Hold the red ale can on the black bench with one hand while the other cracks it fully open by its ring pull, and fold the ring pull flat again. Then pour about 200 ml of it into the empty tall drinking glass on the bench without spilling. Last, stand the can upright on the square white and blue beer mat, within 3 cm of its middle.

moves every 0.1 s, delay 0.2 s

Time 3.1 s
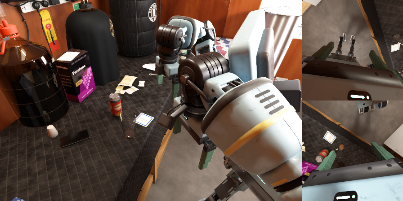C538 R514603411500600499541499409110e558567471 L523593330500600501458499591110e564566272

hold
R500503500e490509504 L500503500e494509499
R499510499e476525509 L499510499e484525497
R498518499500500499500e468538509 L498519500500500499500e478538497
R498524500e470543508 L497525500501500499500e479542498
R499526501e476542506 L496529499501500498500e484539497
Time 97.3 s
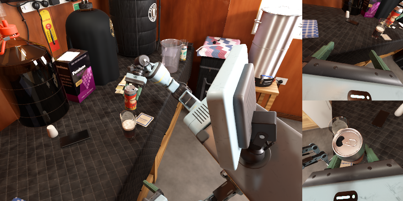C538 R471653462472568432406495534063e545662488 L481657331438537569574500567109e560661236

R527521499500502500500e537511502
R522521497500502500500e531513499
R515518496500502500500
R509514496
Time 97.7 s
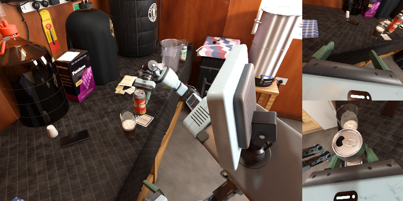C538 R483661462472567431407499537063e559668489 L481657331438537569574500567109e560661236

R504507498
hold
R500500500
hold
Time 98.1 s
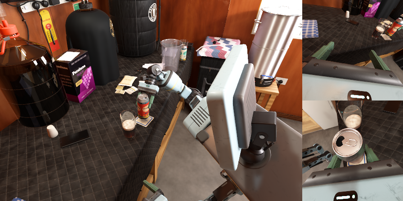C538 R487666461471567432408500539063e565673488 L481657331438537569574500567109e560661236

R500501500
R500506500
R500511500
R500512500
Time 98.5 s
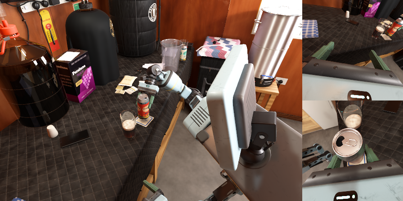C538 R486666461471567432408499539063e565673488 L481657331438537569574500567109e560661236

R500510500
R500508500
R500506500
R500504500
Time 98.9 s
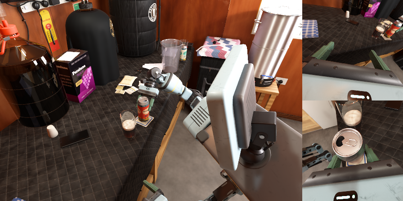C538 R487671460471567432408499538063e567675487 L481657331438537569574500567109e560661236

hold
hold
R499502500500500499538
R499501500
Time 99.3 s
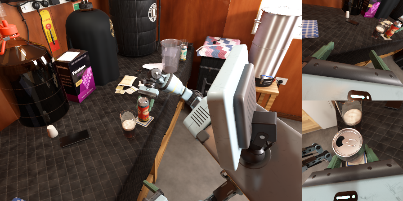C538 R487672460471567431408499538063e567675487 L481657331438537569574500567109e560661236

R500500500
hold
hold
hold
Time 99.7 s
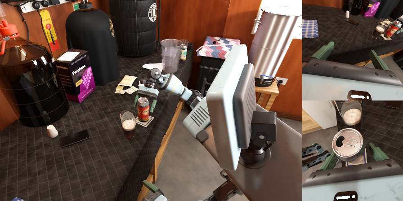C538 R486672460471567431408500538101e567675487 L481657331438537569574500567109e560661236

R502495505
R504490510
R506485514e504485505
R507481518e506481506
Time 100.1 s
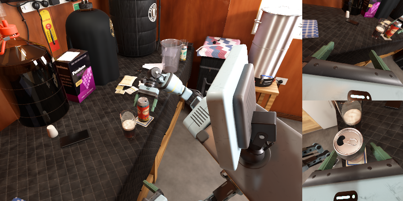C538 R487670462471567431408500539101e567675487 L481657331438537569574500567109e560661236

R509475521e504477507
R510471522e506473507
R509470521e505469507
R508472519e505471505
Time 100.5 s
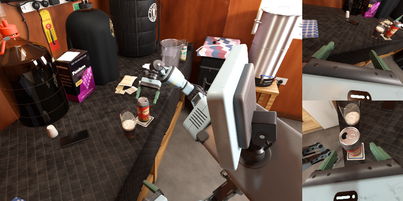C538 R491661470471567431408500539101e569667490 L481657331438537569574500567109e560661236

R506479515e504474504
R504485510e504482502
Re503490501
R500498501
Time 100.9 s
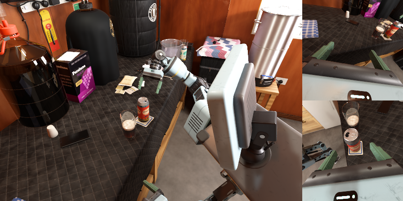C538 R494650478471567431408500539101e571655492 L481657331438537569574500567109e560661236

hold
hold
R500500500
hold
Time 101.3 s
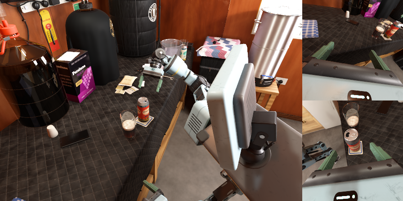C538 R494649479471567431408500539101e571652492 L481657331438537569574500567109e560661236

hold
hold
hold
hold
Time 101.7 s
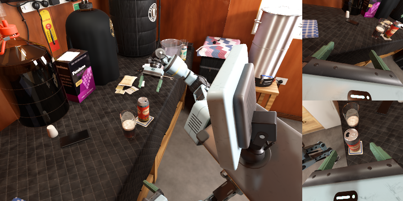C538 R494649479471567431408500539101e571652492 L481657331438537569574500567109e560661236

hold
hold
hold
hold
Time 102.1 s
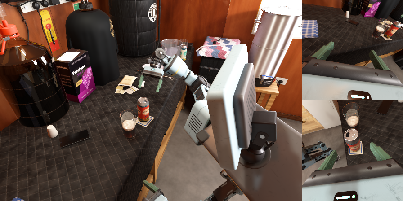C538 R494649478471567431408500539101e571652492 L481657331438537569574500567109e560661236

hold
hold
hold
hold
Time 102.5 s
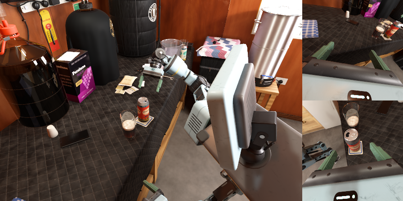C538 R494649478471567431408500539101e571652492 L481657331438537569574500567109e560661236

done
